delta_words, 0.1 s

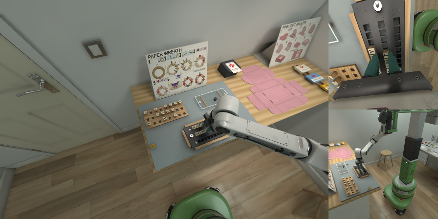R 241 588 213, 0 100 1, 34 0 -94, 28. Base. Head -20 61. Camera 670, 0 87 49, 100 0 0

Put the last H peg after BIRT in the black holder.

R left 27 up 16 away 39 tipaway 0 B500500500 E501500
